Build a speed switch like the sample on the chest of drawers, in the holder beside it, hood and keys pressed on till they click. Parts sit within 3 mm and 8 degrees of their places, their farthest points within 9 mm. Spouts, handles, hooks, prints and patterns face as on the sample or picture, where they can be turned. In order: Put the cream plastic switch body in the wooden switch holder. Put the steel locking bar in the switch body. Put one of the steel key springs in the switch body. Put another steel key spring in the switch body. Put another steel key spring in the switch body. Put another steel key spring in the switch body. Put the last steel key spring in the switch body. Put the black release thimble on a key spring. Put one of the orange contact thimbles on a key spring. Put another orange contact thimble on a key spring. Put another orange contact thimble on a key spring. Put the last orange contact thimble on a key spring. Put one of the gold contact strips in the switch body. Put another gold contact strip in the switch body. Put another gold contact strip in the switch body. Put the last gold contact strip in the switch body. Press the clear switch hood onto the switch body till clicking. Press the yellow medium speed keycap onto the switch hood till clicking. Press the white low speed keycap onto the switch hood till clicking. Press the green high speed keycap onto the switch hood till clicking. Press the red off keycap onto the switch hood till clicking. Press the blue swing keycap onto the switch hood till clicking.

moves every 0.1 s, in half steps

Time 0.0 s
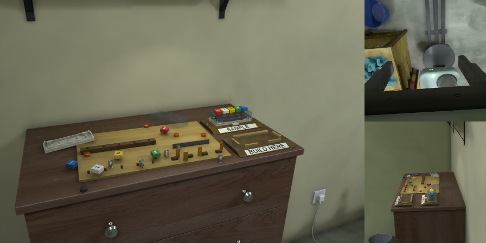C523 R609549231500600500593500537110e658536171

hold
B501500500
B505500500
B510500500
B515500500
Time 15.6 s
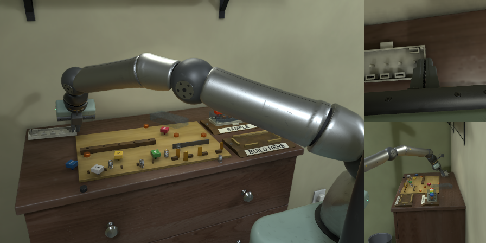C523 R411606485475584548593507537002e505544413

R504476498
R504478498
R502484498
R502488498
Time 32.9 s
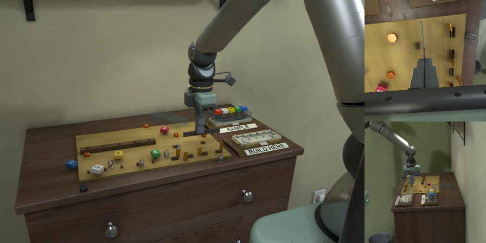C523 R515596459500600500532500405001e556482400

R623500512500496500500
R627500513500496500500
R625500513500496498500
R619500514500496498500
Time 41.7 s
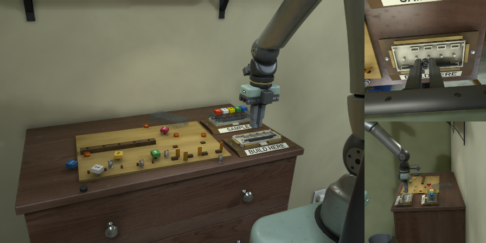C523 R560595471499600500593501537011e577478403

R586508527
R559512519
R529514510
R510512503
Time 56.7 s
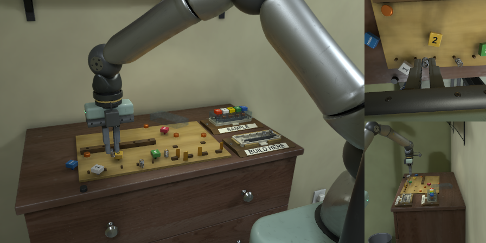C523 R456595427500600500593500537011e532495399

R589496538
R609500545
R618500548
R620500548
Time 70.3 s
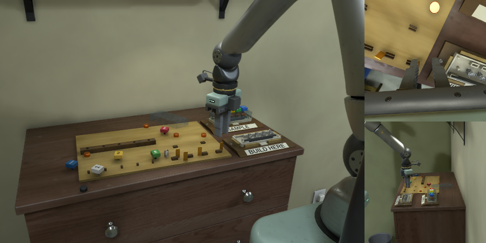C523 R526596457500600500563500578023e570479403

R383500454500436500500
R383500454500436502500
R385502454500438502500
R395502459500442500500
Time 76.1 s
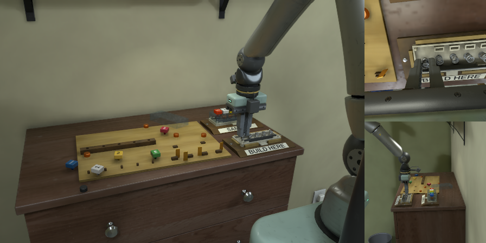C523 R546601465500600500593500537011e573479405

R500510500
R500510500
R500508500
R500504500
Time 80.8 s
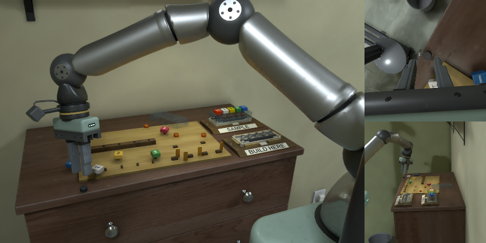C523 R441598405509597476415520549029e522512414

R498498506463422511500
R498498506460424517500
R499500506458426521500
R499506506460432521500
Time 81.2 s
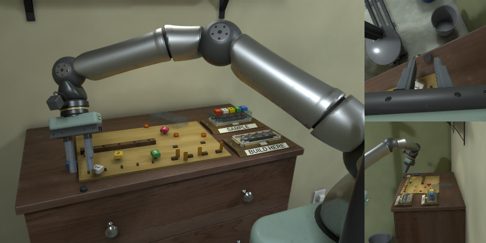C523 R441598406517588455401513489029e520526425

R499514506466444521500
R500516502477462516500
R500514502487480509500
hold
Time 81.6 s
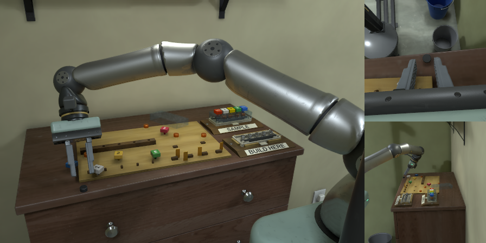C523 R441601407521582447407500464029e517536429

hold
R500500500500500500500
hold
R500500500
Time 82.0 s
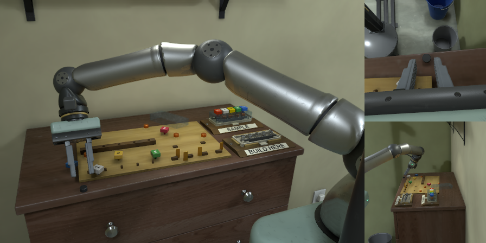C523 R441601407521582446407500464029e517536429

R500492500
R500486500500502500500
R500484498506508497500
R500484498513518491500
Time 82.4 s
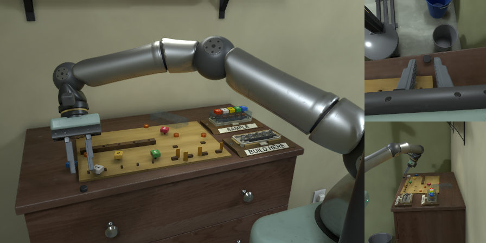C523 R441598407520583448405503468029e518534428

R500492496523536486500
R500500496534554481500
R502502494538566479500
R501502492538570481500
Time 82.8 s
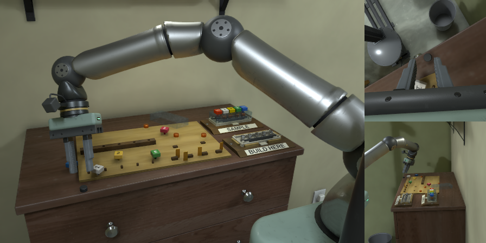C523 R441598405513592463403519513029e520523423

R501502494537574485500
R501502494537576487500
R500502496535576491500
R500502496534576497500
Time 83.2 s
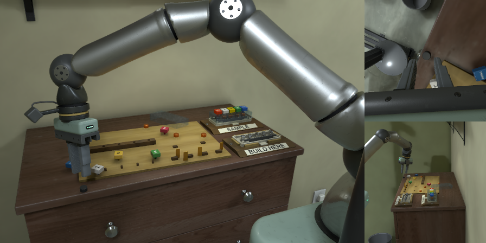C523 R441598404506599484429515569029e522511412

R502504496530572501500
R500506496524562504500
R500508498516542503500
R500508498508522503500
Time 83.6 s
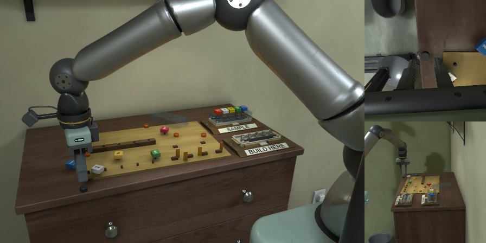C523 R441600404500600499462501592029e523504402

hold
R500502500
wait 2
R500510500
R500520500
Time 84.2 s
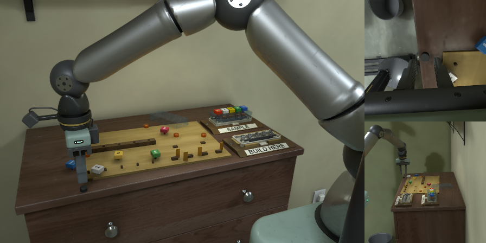C523 R441601404500600499463500593029e523504401

R500528500
R500530500502500500500
R500524500
R500516500
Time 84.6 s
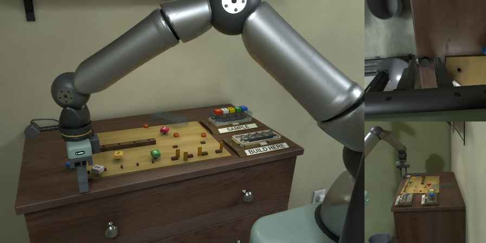C523 R441607404500600500463500593029e521506401

hold
hold
R500500498500500500481
hold
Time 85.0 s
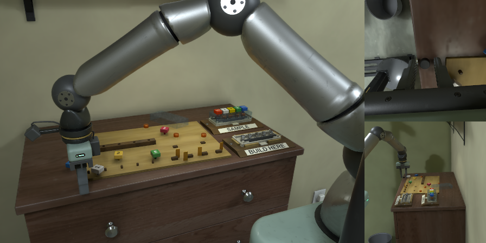C523 R441608404500600500463500593024e521506401

R500500500
hold
hold
R500500500500500500493
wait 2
R500490500
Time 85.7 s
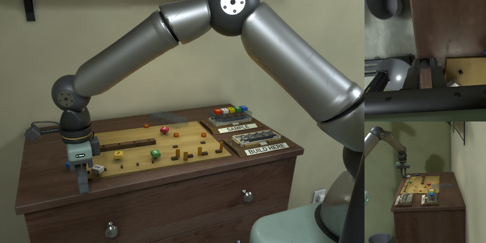C523 R441608404500600500463500593017e521506401

R502478502
R513460509
R533448519500500498500
R563456535501500494500
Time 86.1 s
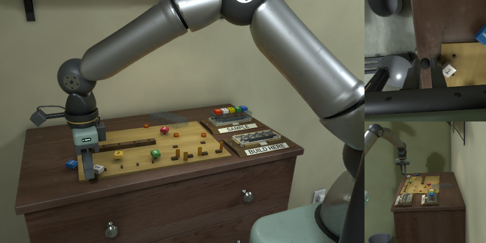C523 R446598407501600501463500593017e526501402

R590476552503500492500
R605492561503500492500
R611498564503500490500
R613500566503500490500
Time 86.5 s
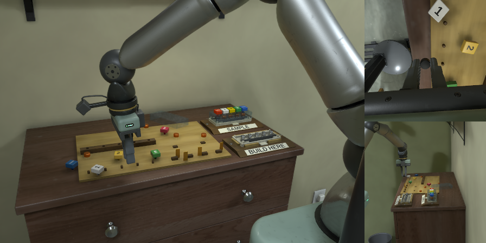C523 R470597420507600503463500593017e540492404

R613500566503500490500
R613500566505500490500
R613500566505500490500
R613498566503500492500
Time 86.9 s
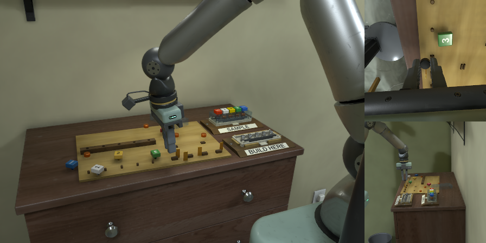C523 R495597435513599505463500593017e553485405

R613498568503500492500
R611500566503500490500
R611500564503500490500
R613500566505500490500
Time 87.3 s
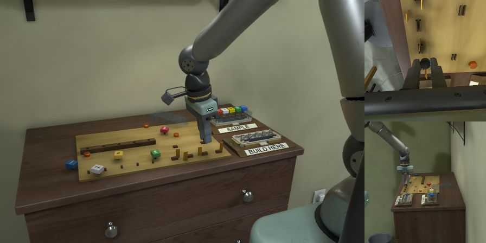C523 R520597450519598507463500593017e563481404

R611498566505500490500
R603498559503500492500
R590500552503500492500
R561500535
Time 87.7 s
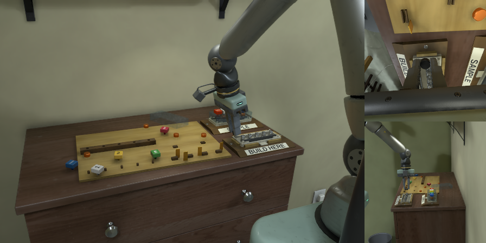C523 R541596462525596509463500593017e570479405

R529500518
R511500507502500498500
hold
hold
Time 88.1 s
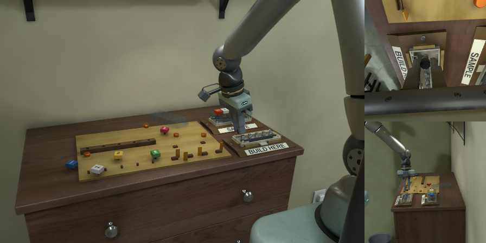C523 R544596463526596510463500593017e571479405

hold
R502502502
R506506502
R508508503
R506508502
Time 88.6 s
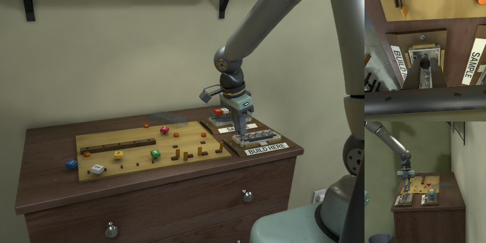C523 R545598464526596510463500593017e571479406

R506508502
R504508500
R502506500
R502504500
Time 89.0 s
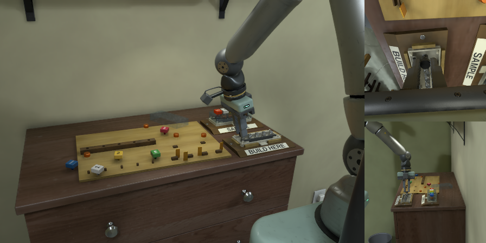C523 R546599464525596510463500593017e571480407

R504500502
R504500502
hold
R502504500
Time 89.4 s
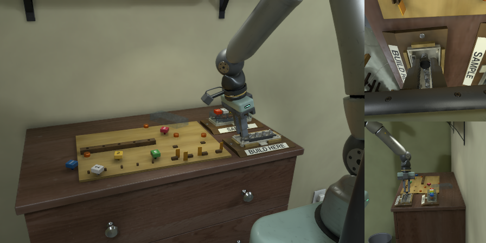C523 R546599465525596510463500593017e571480407

R502506500
R500504500
hold
hold
R500500500
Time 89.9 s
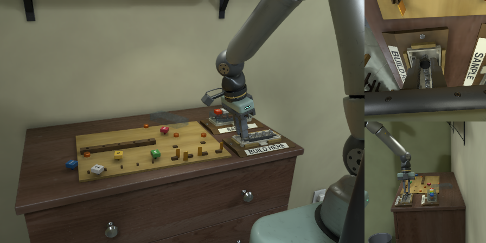C523 R546600465526596510463500593017e571480407

R500500500498500502500
R500502500495500512500
R500504500492500521500
R500502500490500527500
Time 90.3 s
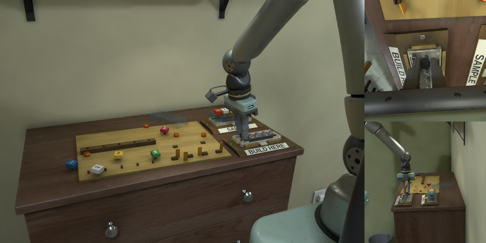C523 R546601465515599506463500593017e573480407

R500502500490500525510
R500502500495500516506
R500500500
hold
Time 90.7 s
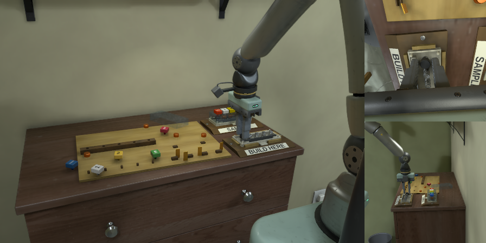C523 R546601465505600502463500593023e577479408

hold
hold
R500492500
R498484502
R490480505
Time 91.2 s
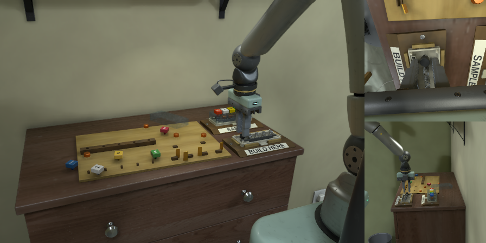C523 R546598465505600502463500593023e578479407

R473482510
R442488521498500502500
R413496533498500502507
R394500539500500502500
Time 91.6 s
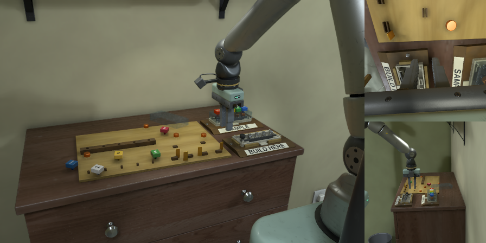C523 R531596470505600501463500593030e573481411

R388500541500500502500
R386500543500500504500
R384502542
R384502542500500502500
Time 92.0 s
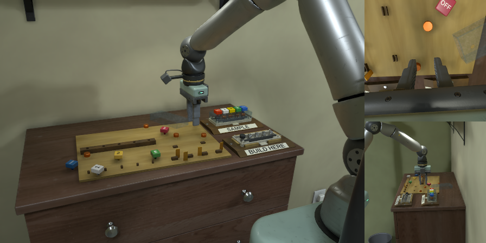C523 R505596480503600501463500593030e561490423

R384500542500500504500
R386500543
R388500541500500504500
R396506539
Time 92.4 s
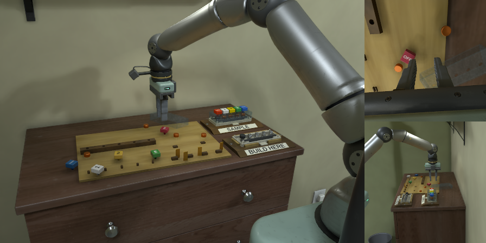C523 R480596489501600500463501593030e547505433

R411508535
R442508523
R471506512
R490502505
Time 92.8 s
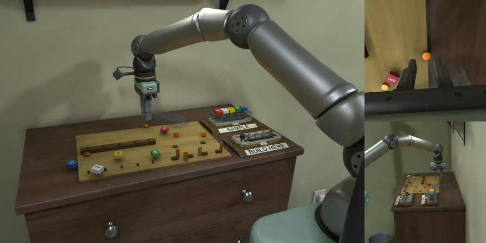C523 R469598493501600500463500593030e537518437

R496502502500500502500
hold
hold
R500508500
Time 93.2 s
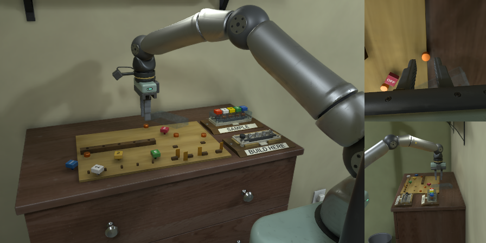C523 R469598493500600500463500593030e537518437

R500518502
R500528502
R500530502
R500524502
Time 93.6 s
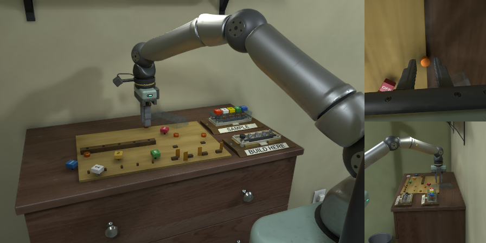C523 R469604493500600500463500593030e536520438

R500514500
R500506500
R500502500
R500500500500500500481
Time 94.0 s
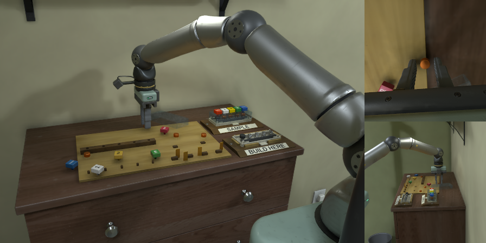C523 R469606493500600500463500593027e536521438

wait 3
R500500500500500500493
hold
hold
R500492500
R502480498
